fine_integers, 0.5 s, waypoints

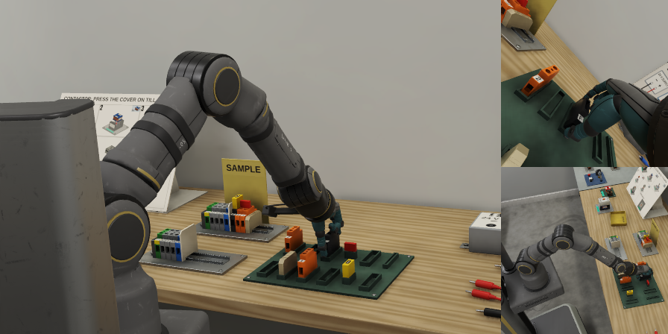R 604 -216 37, 27 -7 -96, 93 -25 27, 43, tips 13 1 105, 13 76 105, 5 37 62. Base. Camera -842 -444 555, 94 25 -24, 24 -97 -7
60390,-21606,3695,23099,17748,2512,4253,1301,138,10454,1306,7625,10531,525,3677,6231,0,0,0

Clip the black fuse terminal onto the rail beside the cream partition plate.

60403,-21626,3704,23095,17738,2509,2287,1387,1823,10445,1402,5883,10520,525,3677,5931,-2,9,0
